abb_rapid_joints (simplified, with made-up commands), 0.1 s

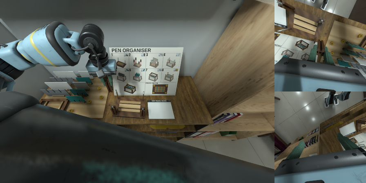R joints 17 120 29 130 -50 90 -132, 290 -321 359, 0 0 -100, 0 100 0, 110. L joints 103 54 -79 120 -88 98 -97, 408 240 191, -1 0 -100, -29 96 1, 22. Torso joints 472. Base. Head 15 53. Camera 141 19 542, 58 15 -80, 26 -97 0
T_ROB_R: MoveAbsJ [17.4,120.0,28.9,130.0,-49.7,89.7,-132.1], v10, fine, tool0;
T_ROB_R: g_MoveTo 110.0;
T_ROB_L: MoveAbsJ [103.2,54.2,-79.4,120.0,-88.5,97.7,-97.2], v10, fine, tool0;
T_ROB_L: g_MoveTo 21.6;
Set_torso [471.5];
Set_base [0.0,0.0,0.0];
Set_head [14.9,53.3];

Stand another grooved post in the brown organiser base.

T_ROB_L: MoveAbsJ [103.2,50.4,-79.5,116.2,-89.4,97.7,-102.8], v200, fine, tool0;
T_ROB_L: g_MoveTo 0.0;
Set_base [0.0,0.1,0.0];
